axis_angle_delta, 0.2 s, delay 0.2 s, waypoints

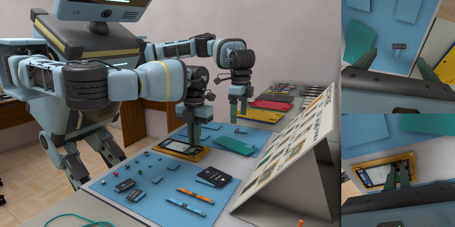R 524 20 788, -1 0 -100, 100 0 -1, 10. L 598 231 821, 0 0 -100, 0 100 0, 100. Base. Camera 855 -558 1098, -56 77 -31, 82 58 -5

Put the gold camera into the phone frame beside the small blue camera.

right position: 0.2 0.4 -0.3; rotation: 0.04 -0.76 0.65 0.3; gripper: 0.7
left position: 0.0 -0.1 0.0; rotation: 0.22 -0.97 0.12 0.6
base: 0.0 0.0 0.0
